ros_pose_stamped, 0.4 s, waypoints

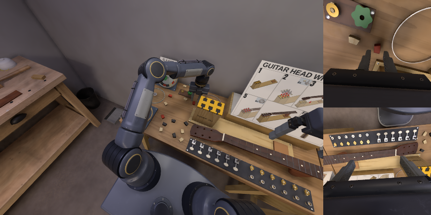R 297 -267 323, 0 0 -100, 0 100 0, 110. L 572 46 45, -13 -3 -99, 22 -98 0, 30. Base. Camera 37 31 650, 51 25 -82, 44 -90 0
right_pose: {position: {x: 0.2974, y: -0.2667, z: 0.3232}, orientation: {x: 0.000, y: -1.000, z: 0.000, w: 0.001}}
right_gripper: {position: 0.1100}
left_pose: {position: {x: 0.5723, y: 0.0458, z: 0.0450}, orientation: {x: 0.992, y: 0.110, z: -0.068, w: 0.007}}
left_gripper: {position: 0.0296}
base: {forward: 0.0000, left: 0.0000, turn_left: 0.000}

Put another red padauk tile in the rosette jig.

left_pose: {position: {x: 0.5690, y: 0.0455, z: 0.0236}, orientation: {x: 0.993, y: 0.099, z: -0.067, w: 0.009}}
base: {forward: 0.0000, left: -0.0002, turn_left: 0.000}
